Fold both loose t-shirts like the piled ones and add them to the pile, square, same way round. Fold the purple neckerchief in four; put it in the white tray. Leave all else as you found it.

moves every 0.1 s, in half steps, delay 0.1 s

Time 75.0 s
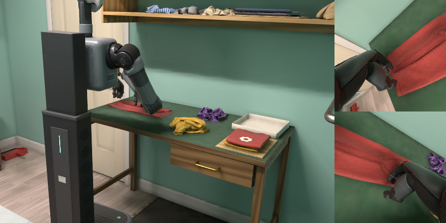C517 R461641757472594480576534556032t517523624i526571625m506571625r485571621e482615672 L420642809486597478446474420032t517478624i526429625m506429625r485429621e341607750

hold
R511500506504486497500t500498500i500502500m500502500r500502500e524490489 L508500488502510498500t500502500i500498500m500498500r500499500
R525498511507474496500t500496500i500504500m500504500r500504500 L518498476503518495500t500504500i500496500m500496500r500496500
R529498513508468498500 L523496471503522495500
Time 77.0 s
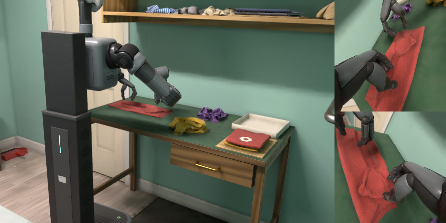C517 R490639768497600492494508599039t517519624i526575625m506575625r485575621e506600661 L442638784495600496404494474040t517481624i526425625m506425625r485425621e340609748

R529498513508470498500 L521496473503522495500
R527500511509470496500 L525500473503522493500
R524504509507470496500 L529504470503522493500
R518506509504472499500 L538506468501522496500
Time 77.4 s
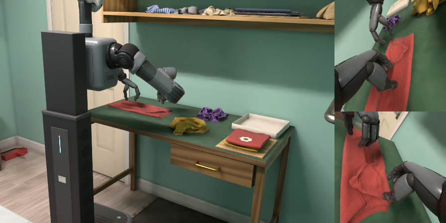C517 R497638771500600498471502596039t517519624i526575625m506575625r485575621e510596661 L448637778498600499400498491040t517481624i526425625m506425625r485425621e342608749

R514508507502476500500 L546510464500522498500
R509512506500478500500 L554514463500522500500
R505514505500480500500 L555516460500520500500
R503514505500480500500 L557516460500520500500
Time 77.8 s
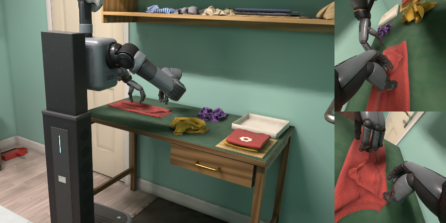C517 R501640772500600500453500588039t517519624i526575625m506575625r485575621e511593664 L458639771500600500400500508040t517481624i526425625m506425625r485425621e349608750

R503514505500480500500 L555516460500520500500
R503514505500480500500 L557516460500520498500
R503516505498478498500 L557516460500520498500
R503514505500478498500 L557516460500522500500
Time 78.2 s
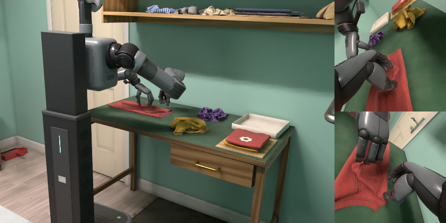C517 R502643773500600500441500580039t517519624i526575625m506575625r485575621e511592668 L470642762500600500403500522040t517481624i526425625m506425625r485425621e361607751

R503514505500480500500 L555516460500522500500
R503516505500480500500 L550518464500520498500e558476507
R503518504500480500500 L543520469500518498500e551470512
R501522504 L529522482500512500500e540478506
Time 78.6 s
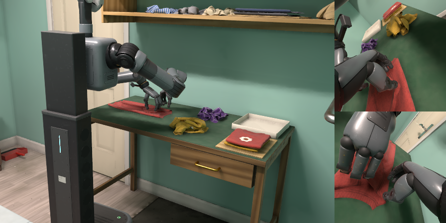C517 R503646774500600500429500570039t517519624i526575625m506575625r485575621e510591673 L483646753500600500407500538040t517481624i526425625m506425625r485425621e373603752

R498526502 L516524489
R498518500 L507516495500500498500
L502506498
hold
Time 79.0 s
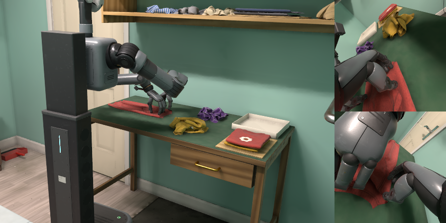C517 R503650775500600500425500566039t517519624i526575625m506575625r485575621e509592675 L488650750500600500410500543040t517481624i526425625m506425625r485425621e378601752

hold
hold
hold
L496500501
hold
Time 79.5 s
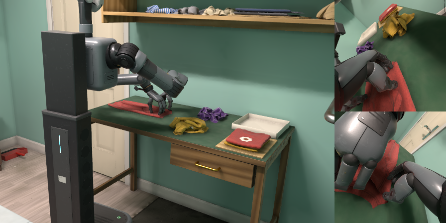C517 R503650775500600500425500566039t517519624i526575625m506575625r485575621e509592675 L488650750500600500409500543040t517481624i526425625m506425625r485425621e378601752

hold
L498500500
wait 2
R498508500 L498508500
R498518500 L498516500
R498522498 L498522500
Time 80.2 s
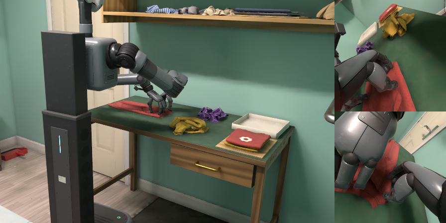C517 R503651775500600500425500566039t517519624i526575625m506575625r485575621e509592675 L488651750500600500409500542040t517481624i526425625m506425625r485425621e378601752

R500520498 L498520500
L498512500
Li500499500
R500506500 Lm500499500
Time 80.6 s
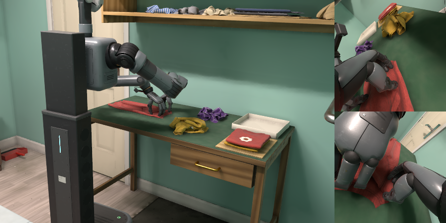C517 R503654774500600501425500566039t517519624i526575624m506575624r485575621e508593675 L488653750501600500409500542040t517482624i526426625m506426625r485425621e378602752

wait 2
R500508500
Li500498500
Li500498501
Lt501499500
Ri500500501
Lm500499500
R500508500t500502500i500498500m500498500r500498500 Lt500497500i500501500m500501500r500502500
Rt500505499m500499500r501494500 Lt500494499i500503499r501507500
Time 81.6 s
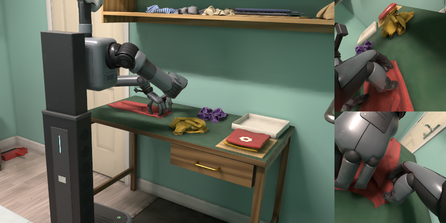C517 R503654774500600501425499566039t517519624i526575625m506575624r485575621e508593675 L488653750501600500410500543040t517482624i526426625m506425624r485425621e378602752

Rt500510499i500495499m500498500 Lt501489499i500506499m500503500
R500508500t501512498i500494499m500497500 Lt501486497i499508498m500504499
Rt501512498i499492499r500498500 Lt501485497i499509499m500504499r500502500
Rt501513497i499490498m500495499r500498500 L496510501t502484496i499510498m500505499r500502500
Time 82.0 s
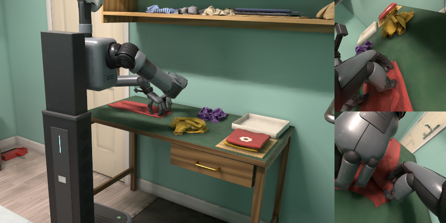C517 R503654775500600501425499566029t517528623i526572624m506573624r485569621e508594675 L488653750501600500409501543030t517475623i526429624m506427624r485431621e378602752

Rt501511497i499490498m500494499r500497500 Lt502487496i499509498m500505499r500503500
Rt500506498r500497500 Lt501490497i499508498m500505499r500504500
Rt500503499i500495499m500496499r500496500 L496508503t500494499i499506499m500505500r500504500
Rt500501501i500497500m500497500
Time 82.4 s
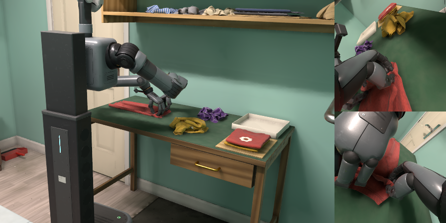C517 R503654775500600501425499566008t518540619i525563623m506568623r486566621e508594675 L488654750501600500410501543009t518460619i525438622m506433623r486434621e378602751

Rt500503500i500496500m500497500r500497500 Lt501495499i500506499m500505500r500503500
Rt501506498i500494499m500496500r500498500 Lt501494498i499506499m500505499r500503500
Rt501509497i499492498m500495499r500497500 Lt501493498i499507499m500505499r500503500
Rm500495499r500497500 Lt501493498m500505499r500503500
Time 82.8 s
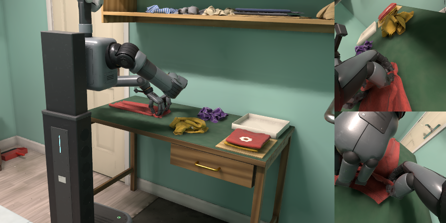C517 R503654774500600501425499566004t518542620i525561623m506564623r486563621e508594675 L488653750501600500410501543004t518458620i525441623m506436623r486438621e378602751

Rt501509497i499492498m500496499 Lt501490497i499509498m500505499r500503500
Rt501512495i499489497m500495499r500498500 Lt501489496i499510497m500506499
Rt502514494i499487496m500494499r500498500 Lt502486494i499512496m500506499r500503500
Rt502516492i499486495m500494498 Lt502486494i499513495m500506498
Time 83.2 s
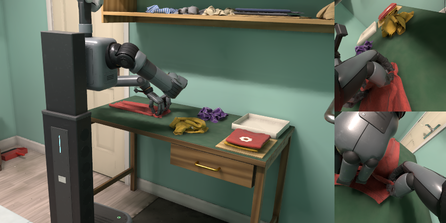C517 R503654774500600501425499566000t518544620i525560623m506561623r486560621e508594675 L488653750501600500410501543000t517457620i525441624m506440623r486442621e378602751

Rt503517492i499486495m500493498r500498500 Lt503484493i499514495m500506498r500502500
Rt503518492i499485495r500498500 Lt503482492i499515494m500506498r500502500
Li499516494m500506498
Ri499484494m500492497r500498500 Lt503482491m500507497r500502500
Rt503519491 Lt504481491i499517494
hold
Lm500507497r500501499
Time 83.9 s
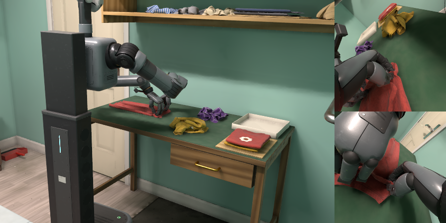C517 R503654774500600501425499566000t517545620i525560624m506560624r487556621e508594675 L488653750501600500409501543000t517456620i524442624m506442623r487446621e378602751

Ri499483494r500499500 Lt504480490i499517493m500508497r500502499
hold
Rm500491497 Lr500501500
Rt503520490 Li499518493
hold
Ri499483493r500499500 Lm500508497
Lt504479490r500501500
R500506500 L495508505
R496492503 L491494508
R491476508 L486478511m500509496
R486462511 L482466512i499518492r500501500
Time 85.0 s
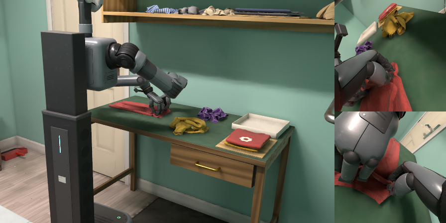C517 R503654774500600500425500566000t517544620i525559624m506560624r487554621e508593675 L487653750500600500409500542000t516456621i524443625m506443624r487448621e377602752

R480458512 L480460512t504478489
R478460513 L478460513
R477462517t504521490 L478462515
R477466517 L477466517
